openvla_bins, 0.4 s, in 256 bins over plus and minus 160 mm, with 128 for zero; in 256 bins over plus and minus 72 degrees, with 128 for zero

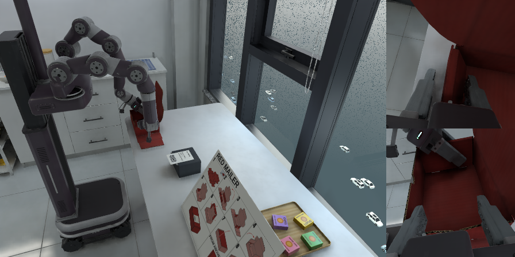R -273 -33 1500, -29 -5 95, 94 -19 28, 74. L -307 -100 1677, 59 55 59, 34 50 -80, 44. Base. Camera 838, 1 -85 -53

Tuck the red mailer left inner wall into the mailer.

128 127 128 128 128 128 205 128 127 129 128 128 127 44 128 128 128
